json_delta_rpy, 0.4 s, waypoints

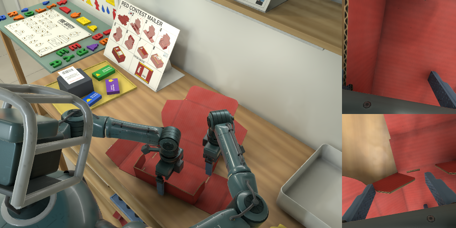R 570 -164 78, 4 -1 -100, -100 -3 -4, 88. L 462 -45 16, -2 0 -100, 100 4 -2, 109. Base. Camera -129 -414 997, 62 38 -69, 52 -85 0

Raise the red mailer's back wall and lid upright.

{"right": {"position": {"x": -38.4, "y": -1.4, "z": 9.8}, "rotation": {"roll": 0.2, "pitch": 5.5, "yaw": 0.1}, "grip": 0.79}, "left": {"position": {"x": -0.3, "y": 1.7, "z": -14.9}, "rotation": {"roll": 0.2, "pitch": 2.9, "yaw": -0.2}, "grip": 1.00}, "base": {"forward": 0.1, "left": 0.0, "turn_left": 0.0}}
